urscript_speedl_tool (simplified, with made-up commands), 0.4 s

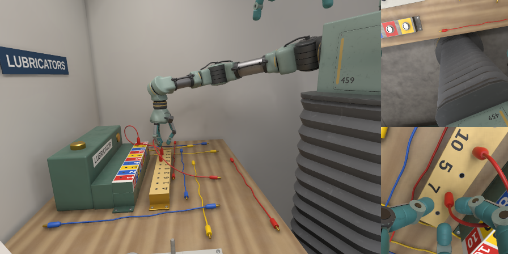R -130 284 923, 1 100 0, -100 1 -6, 28, tips 0 -22 147, 19 11 147, -19 11 147. L 195 -134 489, 0 100 0, -41 0 91, 142, tips 0 82 147, 71 -41 147, -71 -41 147. Base. Camera 384, -1 23 97, 100 3 0

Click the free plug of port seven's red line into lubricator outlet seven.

right: speedl(in_tool([0.075, -0.195, -0.057, 0.58, 0.03, 0.24]), a=5)
right: rq_move(204)
right: set_thumb([0.000, 0.000, 0.000])
right: set_index([0.000, 0.000, 0.000])
right: set_middle([0.000, 0.000, 0.000])
left: speedl(in_tool([0.000, 0.000, 0.000, 0.00, 0.00, 0.00]), a=5)
left: rq_move(0)
left: set_thumb([0.000, 0.000, 0.000])
left: set_index([0.000, 0.000, 0.000])
left: set_middle([0.000, 0.000, 0.000])
set_base([0.000, 0.000, 0.000])
